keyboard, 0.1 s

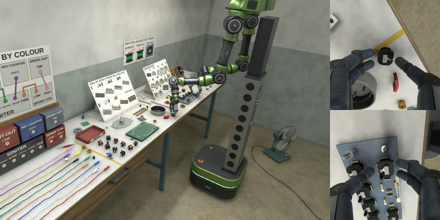R 360 871 2161, 4 100 1, 84 -3 -55, 39, tips 0 -28 145, 12 28 146, -12 29 146. L 146 878 1741, 0 100 0, 32 0 -95, 37, tips 0 27 145, 12 -27 146, -12 -26 146. Base. Camera 914, 4 45 89, 100 -9 0

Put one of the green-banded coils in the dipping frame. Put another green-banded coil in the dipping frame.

R> r10 x2 L> f3 x1 thumb 0 4 1 index 0 -2 0 middle 0 -3 1
